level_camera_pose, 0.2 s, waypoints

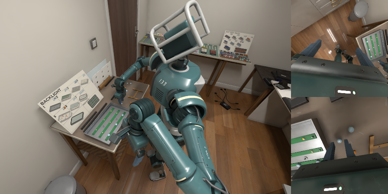R -169 845 818, 0 100 1, 38 0 93, 30. L -37 499 229, -20 97 -12, -50 0 86, 110. Base. Camera 884, 4 69 72, 100 -5 0
R458711455500600501538500593030 L491625307480597488450500586110 B500500500

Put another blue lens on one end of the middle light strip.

hold
